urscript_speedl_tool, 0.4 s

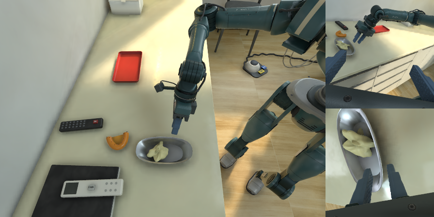R 28 542 281, -21 89 -39, 7 42 91, 26. L 397 329 96, -70 25 67, 69 0 72, 110. Camera 1478, -2 83 56, 100 3 0

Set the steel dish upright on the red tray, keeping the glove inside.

speedl(in_tool([-0.002, 0.006, 0.003, 0.02, 0.00, 0.06]), a=5) # right
rq_move(195) # right
speedl(in_tool([0.000, 0.000, 0.000, 0.00, 0.00, 0.00]), a=5) # left
rq_move(0) # left
